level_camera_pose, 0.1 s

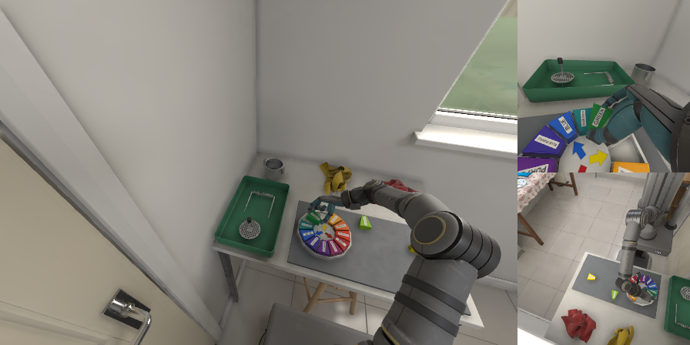R 215 629 427, -47 80 -38, -63 0 78, 29, tips 12 12 104, 12 69 105, 5 38 52. Base. Camera 704, 0 69 73, 100 0 0
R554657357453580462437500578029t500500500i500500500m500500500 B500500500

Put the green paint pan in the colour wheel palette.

R551658360456580460432500574014t501516497i501484498
